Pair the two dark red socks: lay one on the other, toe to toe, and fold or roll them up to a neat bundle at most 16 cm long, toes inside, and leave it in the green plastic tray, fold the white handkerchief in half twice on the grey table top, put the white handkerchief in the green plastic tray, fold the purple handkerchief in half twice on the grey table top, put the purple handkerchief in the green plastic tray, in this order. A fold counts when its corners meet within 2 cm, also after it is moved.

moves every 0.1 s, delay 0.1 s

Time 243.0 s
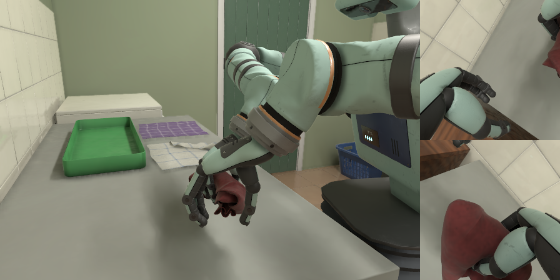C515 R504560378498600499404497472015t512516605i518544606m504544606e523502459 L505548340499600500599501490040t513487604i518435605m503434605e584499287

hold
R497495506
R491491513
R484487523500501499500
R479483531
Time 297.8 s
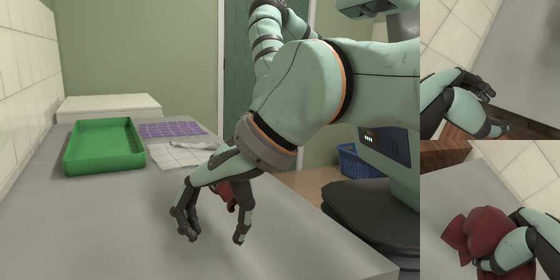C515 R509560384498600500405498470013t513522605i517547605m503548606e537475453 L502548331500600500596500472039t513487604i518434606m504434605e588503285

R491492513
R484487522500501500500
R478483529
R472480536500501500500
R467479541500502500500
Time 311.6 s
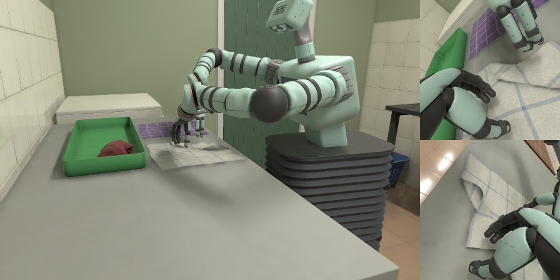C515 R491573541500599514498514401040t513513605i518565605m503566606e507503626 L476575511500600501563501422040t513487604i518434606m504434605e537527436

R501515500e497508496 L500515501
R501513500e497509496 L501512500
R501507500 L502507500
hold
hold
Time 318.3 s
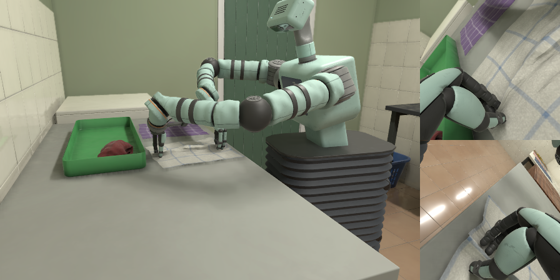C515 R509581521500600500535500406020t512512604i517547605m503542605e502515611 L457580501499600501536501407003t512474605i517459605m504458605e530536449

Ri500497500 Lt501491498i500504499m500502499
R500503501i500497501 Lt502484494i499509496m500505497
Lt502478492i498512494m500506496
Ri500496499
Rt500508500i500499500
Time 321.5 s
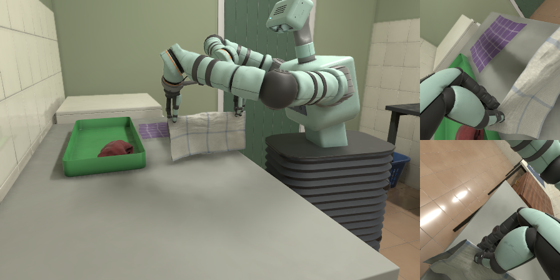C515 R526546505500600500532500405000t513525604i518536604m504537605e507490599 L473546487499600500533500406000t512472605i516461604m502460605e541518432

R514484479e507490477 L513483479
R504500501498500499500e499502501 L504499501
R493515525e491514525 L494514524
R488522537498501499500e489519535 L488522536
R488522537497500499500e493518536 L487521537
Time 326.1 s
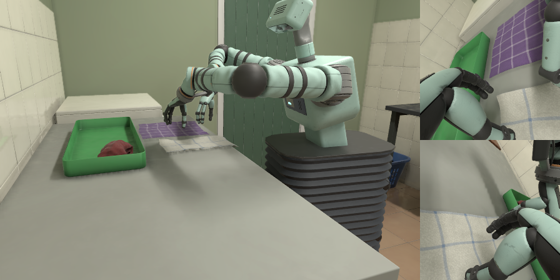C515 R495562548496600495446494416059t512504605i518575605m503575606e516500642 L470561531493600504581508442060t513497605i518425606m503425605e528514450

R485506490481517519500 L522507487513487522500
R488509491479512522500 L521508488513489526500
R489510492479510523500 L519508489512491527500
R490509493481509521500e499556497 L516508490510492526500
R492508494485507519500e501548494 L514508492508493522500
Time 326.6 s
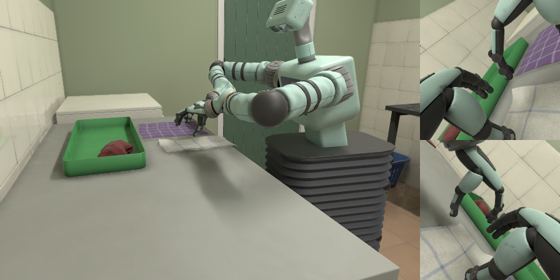C515 R485564542460586468434449445060t512503605i518575605m503575606e512522641 L480565524452586518579552468060t513497605i518425606m503424605e539533436

R494507496490506515500e502537494 L511506494506494517500
R497505498493504510500 L507504496504496512500
R499503499496502505500 L504502498
R500501500
hold
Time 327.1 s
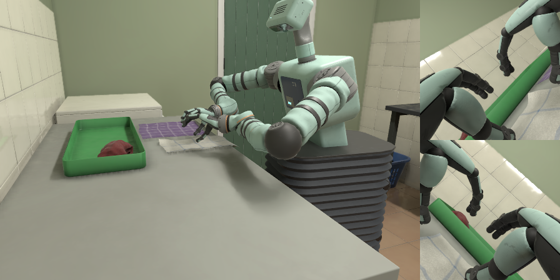C515 R481567539439567458444426462060t512503605i518575605m503575606e513539639 L484567521429567521564574481060t513497605i518425606m503424605e547550434

hold
hold
hold
B498498501
B490493505
B479486511
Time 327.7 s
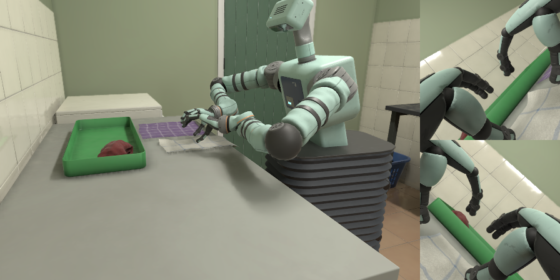C515 R481567539439567459444426462060t512503605i518575605m503575606e513539639 L485567521429567521564574481060t513497605i518425606m503424605e547550434

L504496503500500501500 B469478516
B461472520
B454468523
B451465525
B450464526
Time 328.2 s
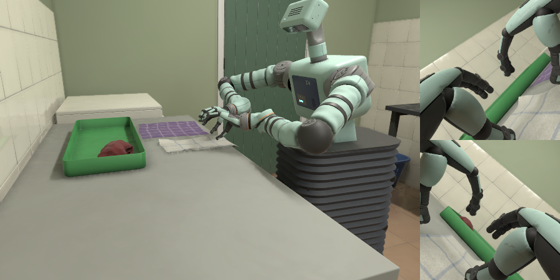C515 R501567548442567454447426459060t512503605i518575605m503575606e523539648 L505567529427567516565575486060t513497605i518425606m503424605e570550446

B452465525
B456468523
B462473520
B470479516
B480486510
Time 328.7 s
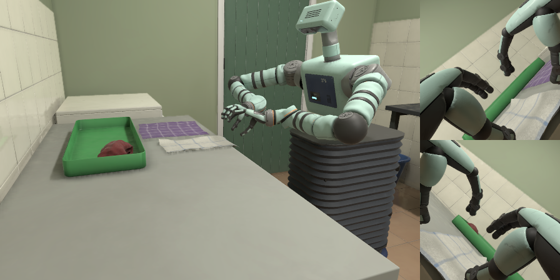C515 R522567559446567449451426454060t512503605i518575605m503575606e536539661 L528567542426567509566575492060t513497605i518425606m503424605e601550464

B491494504
hold
hold
hold
hold
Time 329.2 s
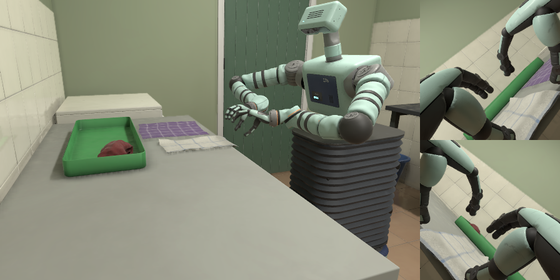C515 R524568560447567449451426453060t512503605i518575605m503575606e538539664 L530568542426567508566574493060t513497605i518425606m503424605e607550468

hold
hold
hold
R500506500498500502500t500498500i500502500m500502500 L500506500500500503500t500502500i500497500m500498500
R499514501496500504500t500492500i500508500m500508500 L500514500501500506500t500508500i500492500m500492500
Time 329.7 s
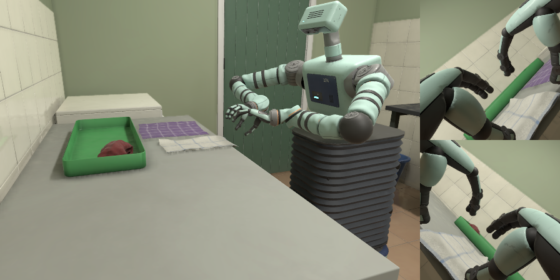C515 R524567561446567448452425454060t512503605i518575605m503575606e538539664 L530567543425566508566575493060t513497605i518425606m503424605e607550468

R498521501494500506500 L499521501501500508500
R498525501493500507500e507524498 L497525500501499509500e506521508
R498527502493500508500e508523497 L497528500501500510500e505521510
R497525501493500507500e508523496 L497526500501500510500e505520510
R493518499495500505500 L494518499501500507500
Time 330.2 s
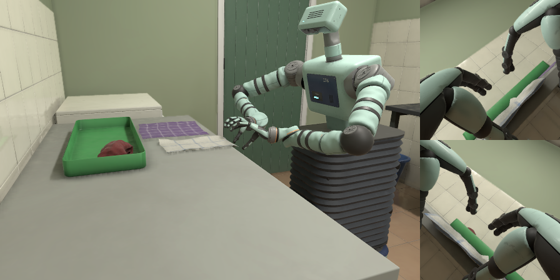C515 R522581561439553441462415463075t512495605i518583605m503583606e542550664 L528581543416553509553585494076t512505605i518417606m503417605e611560472

R488509497497500504500 L489509497500500504500
R485502495 L485503495500500502500
R484499495 L484499494
R485497495499500501500 L485497494500500501500
R488497496e496495493 L488496495
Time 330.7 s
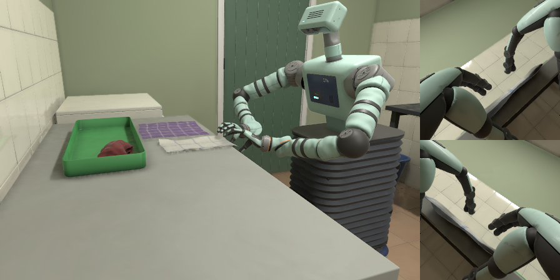C515 R515585559437548439466412467075t512495605i518583605m503583606e543554662 L521585541413548510547588495076t512505605i518417606m503417605e610564475

R493497498 L493497498
hold
L501498500
hold
Rt501502500i500497500m500498500 Lt500498500i500502500m500502500
R501498500t501508500i500492500m500492500 L501497500t500492500i500508500m500508500
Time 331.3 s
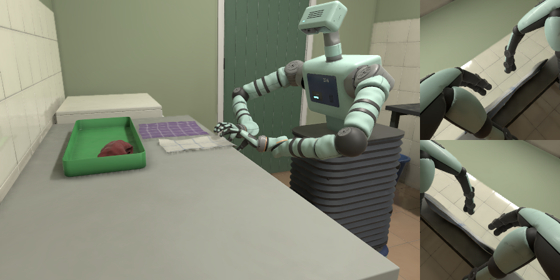C515 R512584558436547439466412467075t512495605i518583605m503583606e542553660 L518584540412547509547588495076t512505605i518417606m503417605e608563475

R502496500t500511500i500488500m500489500 L501496500t500489500i500511500m500512500
R502495500501500499500t500510500i500489500m500489500 L501495501t500490500i500510500m500512500
R502495501t499500500i500499500m500499500 L501495501t500492500i500503500m500505500
R502495501t500506500i500496500m500498500 L501496500500500499500t500497500i500504500m500504500
R502496501t500503500i500498500m500497500 L501496500t500497500
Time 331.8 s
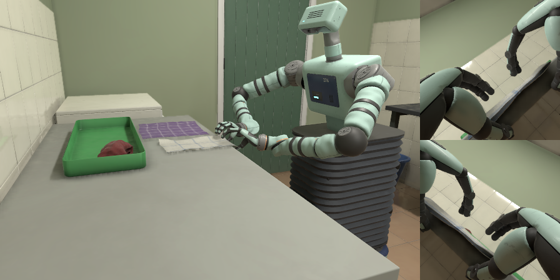C515 R512583558437548439465412467055t512505605i518572606m503573606e542552660 L518583540413548509547588495051t513492605i518428606m503429605e608562475

R502496500t500502500i500497500 L501495500t500499500i500501500m500501500e496496499
R502496500t500502500i500496500m500495500 Lt500494499i500503499m500503499
R501496501t500503500i500495500m500494500 L502497501t500497500i500504500m500505500
R501497501i500495500 Lt500496500i500505500m500505500
Rt500503500i500495500m500494500 Lt500496500i500505500m500505500
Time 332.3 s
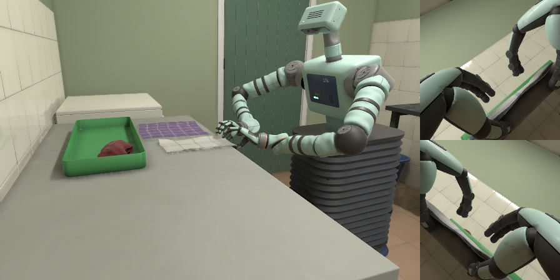C515 R513582558437548439465412467043t513510605i518566606m503566606e541552661 L518582540413548509548588495041t513488605i517433605m504434605e607561474

R502499500t500504500i500495500m500494500 L502499501t500496500i500505500m500505500
Ri500494500m500494500 Lt500496500i500505500m500505500
Rt500505500i500494500m500494500 L502499500t500496500i500505500m500505500
Rt500505500i500494500m500494500 L503499500t500496500i500505500m500505500
R502498501t500506500i500494500m500494500 Lt500495500i500505500m500505500
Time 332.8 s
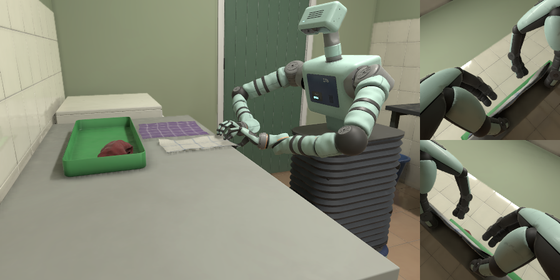C515 R513582558437548439465412467029t513515605i518557606m503557606e542552661 L519582540413548509548588495028t513483605i517441605m504442605e608561474

Rt500506500i500494500m500494500 L502498501t500495500i500505500m500505500
R501499500t500507500i500494500m500494500 L502498501t500495500i500505500m500505500
R501499500t500507500i500494500m500494500 Lt500495500i500505500m500505500
Rt500507499i500494499m500494499 L502499500t500495500i500505500m500505500
Rt500507499i500493499m500494499 Lt500495500i500506500m500505500
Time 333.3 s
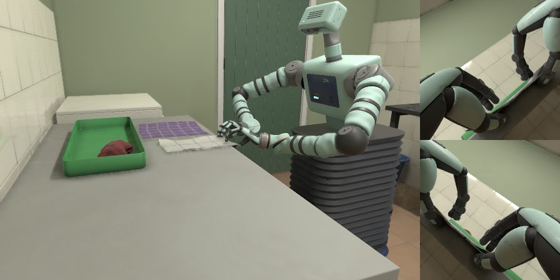C515 R513582558437548439465412467011t513525605i518548606m503548606e542552661 L520582540413548509548588495014t513476605i517448606m504449605e608561474

Rt500506500i500494500m500494500 Lt500495500i500506500m500505500
Rt500505500m500495500 Lt500495500i500506500m500505500
R501497500501500499500t500506500i500495499m500495500 L500497501500500499500t500494500i500506500m500505500
R499491499503500497500t500508499i500495498m500495499 L499491500500500496500t500494500i500506499m500505500
R497484499505500495500t500508499 L497483499499500493500t500492499i500506498m500506500
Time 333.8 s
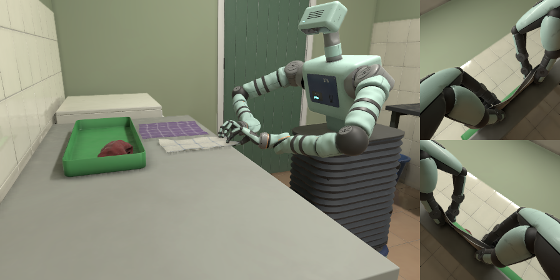C515 R514581558438550440464413465000t513529606i518542605m503542606e542552661 L520581540414550510549587495002t513471606i518456606m504457606e608561474

R495476498507500493500t499511499e491473501 L495476498499500490500t499490499e490475493
R494472497508500492500e490466499 L494471498498500489500t499489498e487469492
R497475498508500492500t500513496i499496499m501495498 L496474498498500489500t500488496i499506498m500503498
R499480499506500494500t500521493i498490496m501492496 L498480499499500491500t501482494i499511496m500506497
R499487500503500497500t501525491i498486494m501491495 L500487500t501477491i498514494m501508496
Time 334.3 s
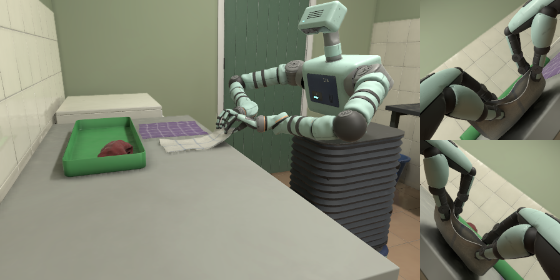C515 R511570557445565447453424455000t514530607i518542606m503541607e537538662 L517570539424565508565576493000t513469606i518457606m503460606e604549470

L500494501500500499500i498514494m501507496
Lt501477491m501507496
L501499500
Lm501507496
Li499515493
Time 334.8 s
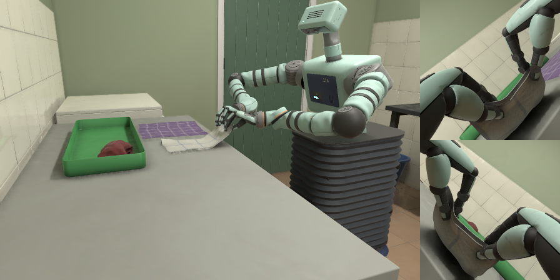C515 R511568557447567448452426454000t512531606i515542605m502540606e537535662 L517568539426567508566574493000t513468606i517457606m503461606e602546470

hold
hold
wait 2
Li497515494
hold
R501495500501500499500 L501495500500500499500
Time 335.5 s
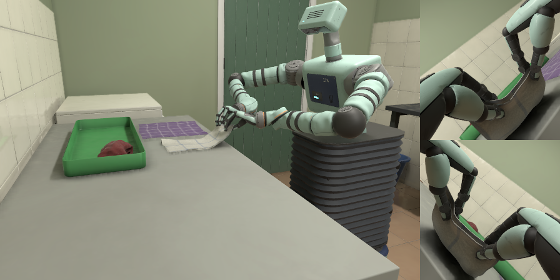C515 R511568557447567448452426454000t512531606i515542605m502540606e537535662 L517568539426567508566574493000t513468606i518457606m504460606e603546470

R501488500503500498500 L501488500499500496500
R500478500505500496500 L500479499499500493500
R499467500507500493500e496462498 L499467499499500490500e490464497
R498458499509500490500e497449496 L498457500498500487500e488451498
R498450499511500488500e501442495 L498450499498500485500e489443501
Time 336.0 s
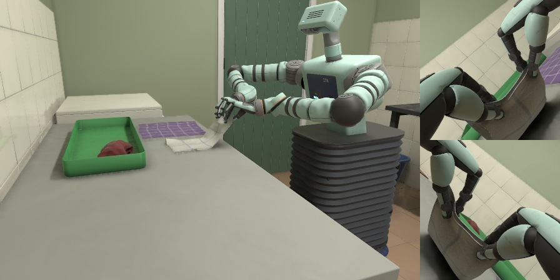C515 R510558557453575454446434448000t512532606i515542605m502540606e536525662 L517558539435576507575566492000t513468606i516457606m504461606e600537469

R500445500512500488500e506439495 L499445500498500483500e492440503
R503443501512501489500 L503443501498500484500e495442507
R507444502510501490500 L507443502498500486500
R512447504507500492500 L512447503499500489500
R515450505506500494500 L516450505499500492500
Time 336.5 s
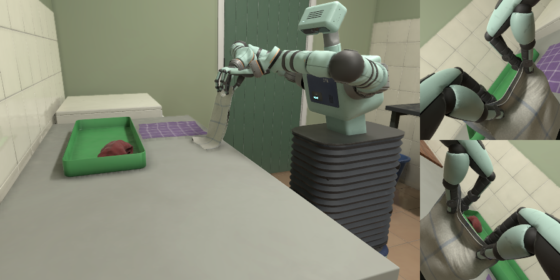C515 R512530557470591471434458437000t512532606i515542605m502540606e539495660 L518530540458591505590542490000t513468606i516457606m504460606e596507471

R518453507505500495500 L518453506499500493500
R522464508505500496500 L522463507499500494500
R527486510504500497500 L528486508499500495500
R526509510503500497500 L527510508499500495500
R516528506503500498500e497505501 L516528505
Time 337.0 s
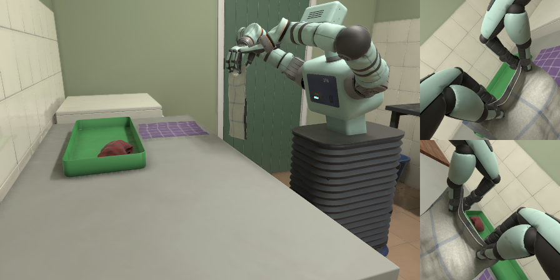C515 R524515562477595478432468434000t512532606i515543605m502540606e546481661 L530515544468595504594532489000t514468606i516457606m504460606e600491474

R503539502e492511497 L504538500500499498500
R493542499501500499500 L494541497
R485539496 L486539494
R476535493 L477535491
R469531490 L469531488
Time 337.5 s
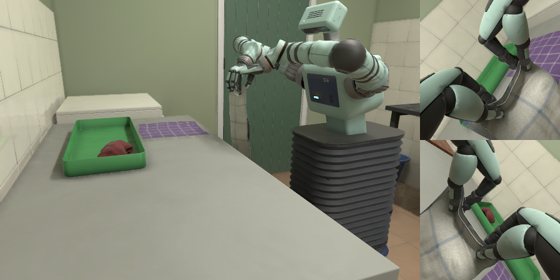C515 R522535561480596480431471433000t512532606i515543605m502540606e542488660 L528535543471596504595529490000t514468606i516457606m504460606e597500472

R465528489 L465528487
R463527489 L464526486
R462527489e490521483 L463526486e489520507
R462526488 L463527486
R462526488 L463526486499500501500
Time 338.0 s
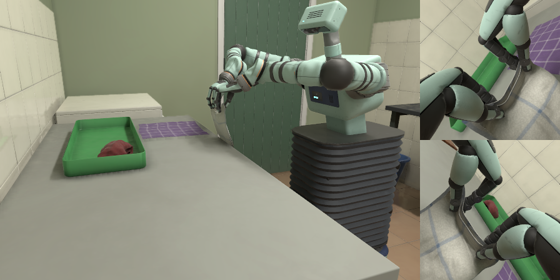C515 R502550554480596480431472433000t512532606i515543605m502540606e536499653 L508550537472596504595529490000t514468606i516457606m504460606e592512475

R462525489 L464524486
R463521489 L464521486
R464516489 L465516487
R464513490499501502500e497513473 L466513487500500502500
R465511489 L466511487
